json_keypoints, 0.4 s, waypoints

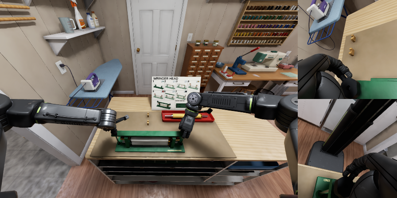R 448 -208 165, 13 -7 -99, -87 47 -15, 40, tips 13 13 105, 20 65 105, 5 66 105, -8 34 55, -18 33 50. L 449 201 165, -11 -9 -99, -78 -61 15, 40, tips 13 -13 105, 20 -65 105, 6 -66 106, -9 -34 56, -18 -33 50. Base. Camera 140 0 670, 76 1 -65, 1 -100 0
{"right": {"points": [432.7, -200.0, 283.7, 474.2, -222.4, 169.4, 422.2, -194.4, 160.6], "thumb": [13.1, 13.2, 104.5], "index": [20.0, 65.3, 105.3], "middle": [5.5, 65.6, 105.0], "ring": [-8.3, 33.7, 55.5], "little": [-17.6, 33.3, 50.0]}, "left": {"points": [463.1, 211.9, 284.2, 426.1, 182.6, 169.9, 472.7, 219.1, 161.1], "thumb": [12.9, -13.0, 104.6], "index": [20.1, -65.4, 105.4], "middle": [5.5, -65.5, 105.7], "ring": [-8.5, -33.8, 55.6], "little": [-18.0, -32.7, 50.2]}, "base": [0.0, 0.0, 0.000]}

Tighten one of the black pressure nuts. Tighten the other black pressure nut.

{"right": {"points": [432.6, -199.7, 284.5, 471.1, -220.6, 169.7, 425.1, -196.3, 161.9], "thumb": [13.1, 18.1, 104.5], "index": [20.0, 60.3, 105.3], "middle": [5.5, 60.6, 105.0], "little": [-17.3, 33.3, 50.2]}, "left": {"points": [462.6, 212.2, 284.5, 428.4, 185.1, 169.7, 468.9, 217.5, 161.9], "thumb": [12.9, -18.0, 104.6], "index": [20.1, -60.4, 105.4], "middle": [5.5, -59.5, 105.7], "ring": [-8.6, -33.8, 55.6], "little": [-17.3, -32.7, 49.5]}, "base": [0.2, -0.1, 0.000]}
